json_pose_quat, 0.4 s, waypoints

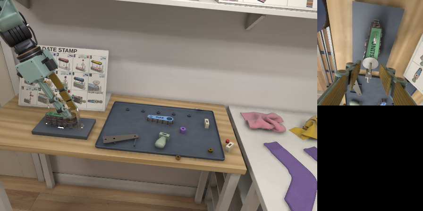R 698 -9 104, 0 -45 -89, 100 0 1, 53. Base. Camera -104 -395 644, 86 1 -52, 6 -100 8
{"arm": {"position": [0.698, -0.009, 0.104], "rotation": [0.166, 0.689, 0.687, -0.162], "gripper": 0.053}, "base": [0.000, 0.000, 0.000]}

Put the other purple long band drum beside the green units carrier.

{"arm": {"position": [0.713, -0.160, 0.108], "rotation": [0.121, 0.698, 0.696, -0.120]}}
